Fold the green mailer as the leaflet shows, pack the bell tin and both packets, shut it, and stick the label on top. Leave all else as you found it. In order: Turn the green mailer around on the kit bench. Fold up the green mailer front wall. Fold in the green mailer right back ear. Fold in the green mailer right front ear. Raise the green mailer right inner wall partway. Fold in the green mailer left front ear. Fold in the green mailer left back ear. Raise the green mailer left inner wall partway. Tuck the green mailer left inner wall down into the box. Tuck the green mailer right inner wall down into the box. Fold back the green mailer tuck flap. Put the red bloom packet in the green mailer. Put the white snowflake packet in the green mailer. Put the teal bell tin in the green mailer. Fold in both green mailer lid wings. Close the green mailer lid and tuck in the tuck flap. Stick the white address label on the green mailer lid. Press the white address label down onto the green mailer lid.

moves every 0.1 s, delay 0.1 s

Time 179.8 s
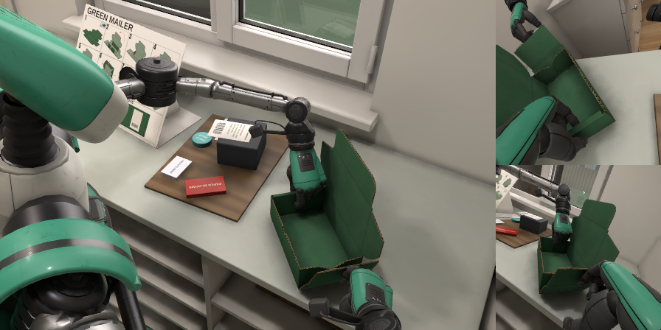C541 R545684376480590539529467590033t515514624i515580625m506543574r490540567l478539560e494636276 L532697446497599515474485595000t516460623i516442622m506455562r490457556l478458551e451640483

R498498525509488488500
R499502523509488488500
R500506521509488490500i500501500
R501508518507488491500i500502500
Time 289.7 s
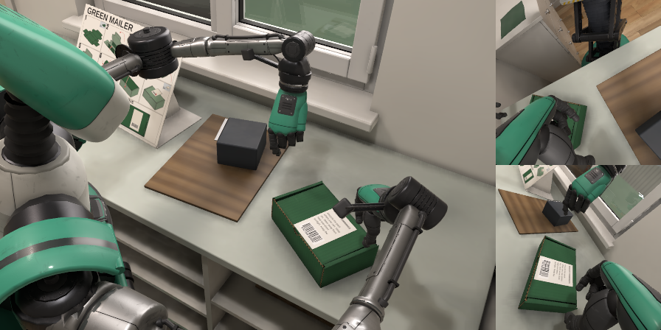C541 R555668401500600504488496599021t515521624i515572626m507543575r490540566l479539560e515626306 L522660459514591540529458586040t515491625i515416626m506457574r490460566l478461559e450622485

R481514538497490500500t500502500i500497500m499500500r500501500l501500500
R481515537497490499500t500502501r500500501l501500500e507502533
R483519534498491499500t500507499i500494499m500500499r500501500l500501500e506503532
R488528524499494499500t499500500i499502500m500501500r500500501l500500501e503509522
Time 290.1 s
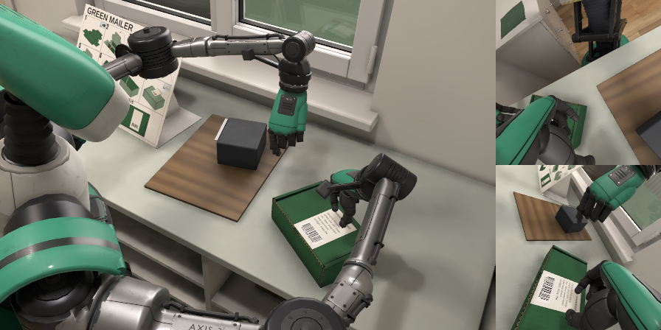C541 R548675417500600500474500596014t516526624i516567625m506543574r490540566l479539559e519628320 L522660459514591540529458586040t515491625i515416626m506457574r490460566l478461559e450622485

R494537511499497500500e501515512
R499529503i499505501m500500501r500499500
R500517500
R499509499t500499500l500500499
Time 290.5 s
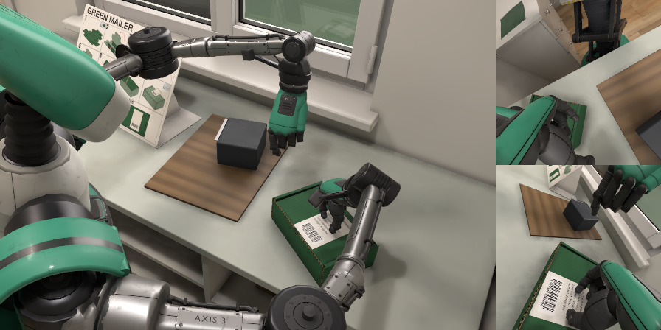C541 R546687420500600499471501596016t515525624i515569625m506544574r490540566l479539560e519633324 L523660459514591540529458586040t515491625i515416626m506457574r490460566l478461559e450623485

R499507499
R499506499
R500506499
Ri500502500
Ri500502501
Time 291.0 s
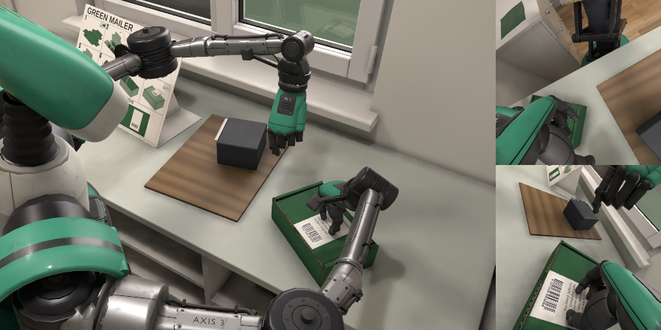C541 R546688420500600500471500596016t515525624i515568625m506543574r490540566l479539559e519633324 L522660459514591540529458586040t515491625i515416626m506457574r490460566l478461559e450623485

Ri500503501
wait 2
R499500498i500504501
R496495497
R483495492i500503501
R473498486i500499500
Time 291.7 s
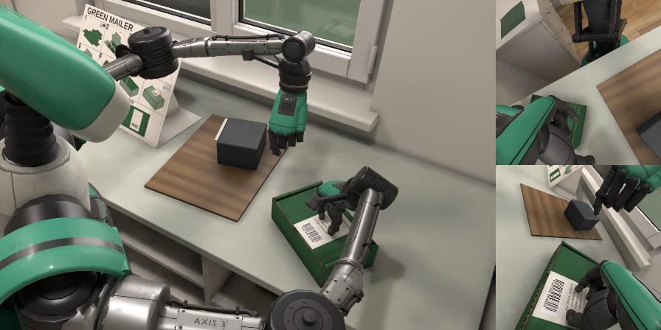C541 R543687418500600499471501596017t515525624i515572626m506543574r490540566l479539559e518633321 L523660459514591540529458586040t515491625i515416626m506457574r490460566l478461559e450623485

R478505488
R491509495500500500500i500498499e498500493
R499507500
R500506500
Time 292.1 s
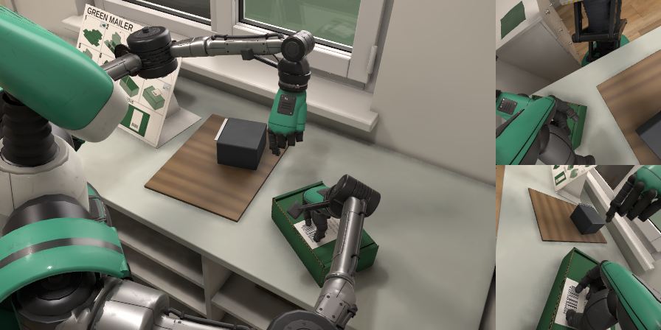C541 R537688416500600500471500596017t515525624i515569625m506543574r490540566l479539559e517632316 L522660459514591540529458586040t515491625i515416626m506457574r490460566l478461559e450622485

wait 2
Rt500503500i500499500
Rt501507499i501495499m500500498r500501498l500500498
Rt501512497i501490498m500500497r500500497l501500497
Rm500500497r500500497
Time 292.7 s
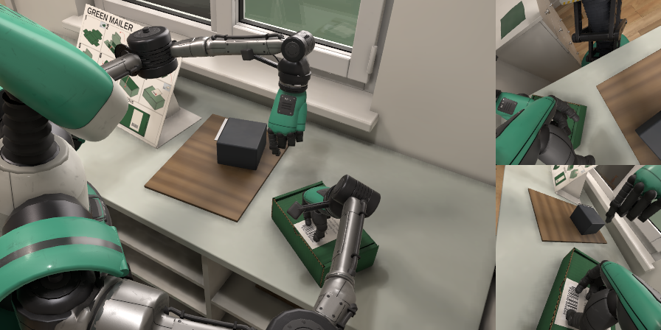C541 R537688416500600500471500596015t515526624i515569625m506543574r490540565l479539559e517633316 L522660459514591540529458586040t515491625i515416626m506457574r490460566l478461559e450622485

R501502498t501505499i501493499m500500498r500500498
R503485495t500495501i500502501
R506468492500502500500t499482503i499515502m500500502r500500502l500500501
R512464483502505500500t499476502i499522502r500501503l500500502
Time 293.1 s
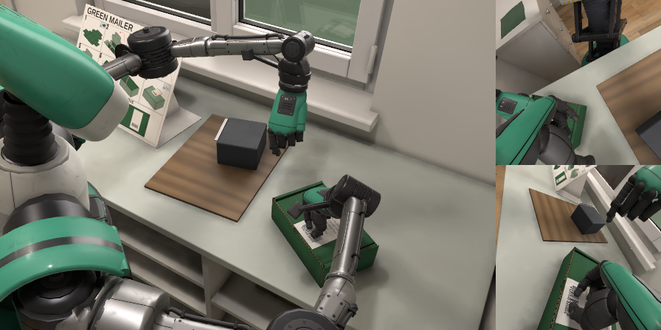C541 R538684414500600499472501596005t516533623i516563624m506543571r490540562l479539556e517630314 L522660459514591540529458586040t515491625i515416626m506457574r490460566l478461559e450622485

R519472472502508500500t499480501i499519501e494488475
R524477465503510500500m500500502r500500502l500500502
R525480464503510501500i500503500
R525481464503510501500
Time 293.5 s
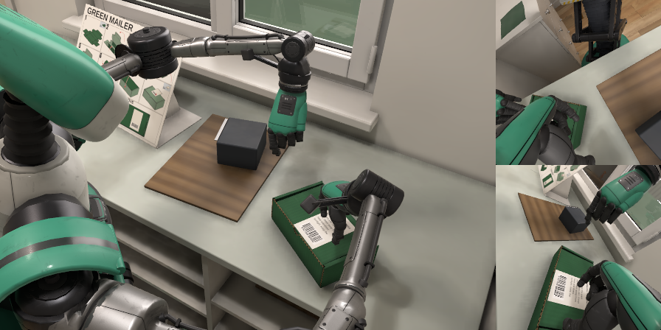C541 R547673403500600503484497599038t515510624i515584625m506543573r490540566l479539559e514627302 L522660459514591540529458586040t515491625i515416626m506457574r490460566l478461559e450622485

R525481464503510501500
R524481464503510500500
R522482467502510500500e490493482
R514489479501506501500
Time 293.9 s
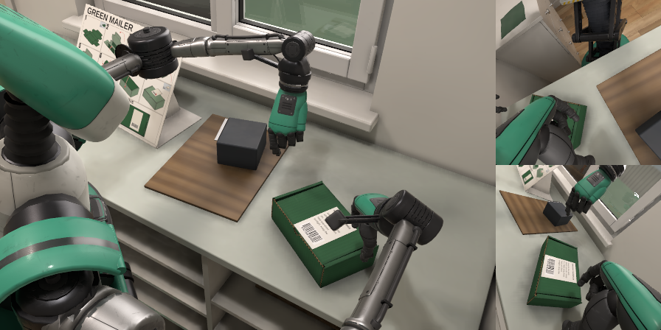C541 R556666390500600508497492600039t515509624i515584625m506543574r490540566l479539559e510626295 L522660459514591540529458586040t515491625i515416626m506457574r490460566l478461559e450622485

R505495492
hold
R500500501
hold
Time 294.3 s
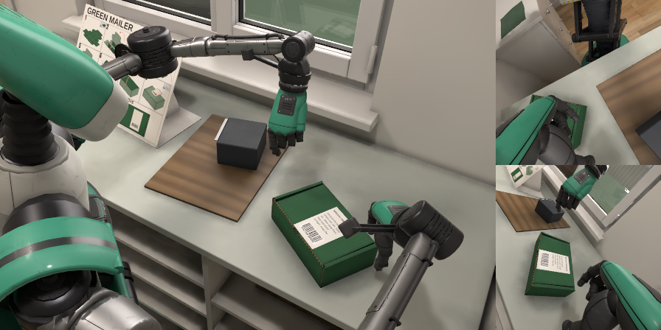C541 R560663384500600509502491600039t515509624i515584625m506543574r490540566l479539559e509625292 L522660459514591540529458586040t515491625i515416626m506457574r490460566l478461559e450622485

hold
hold
hold
hold
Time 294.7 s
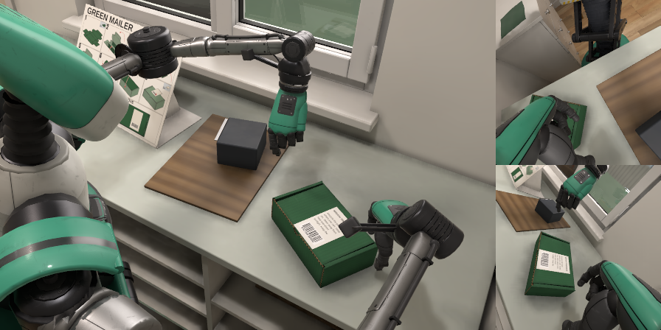C541 R560663384500600509502491600039t515509624i515584625m506543574r490540566l479539559e509625292 L522660459514591540529458586040t515491625i515416626m506457574r490460566l478461559e450622485

hold
hold
hold
hold
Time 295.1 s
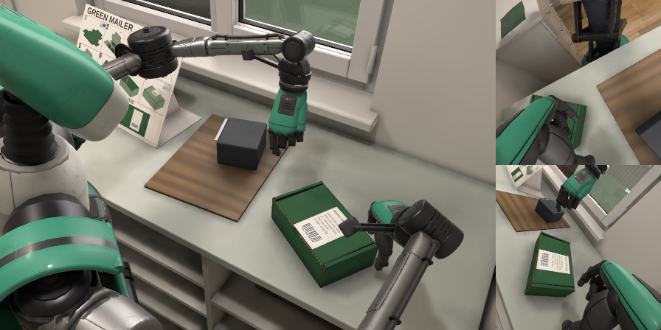C541 R560663384500600508502492600039t515509624i515584625m506543574r490540566l479539559e509625292 L522660459514591540529458586040t515491625i515416626m506457574r490460566l478461559e450622485

done
